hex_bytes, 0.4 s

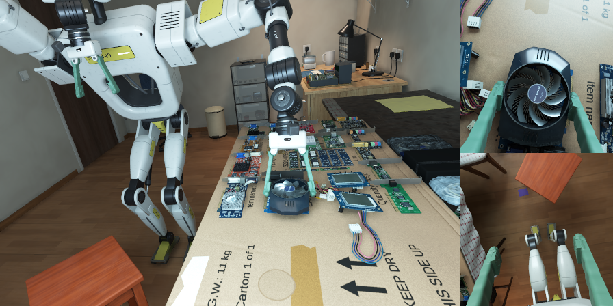R -481 117 944, 0 100 0, -99 0 15, 124. L 110 405 629, -10 88 -47, -98 -1 19, 106. Camera 1182, -5 40 92, 99 13 0

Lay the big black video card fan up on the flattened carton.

8008008008008008000008D981070C80080080039D
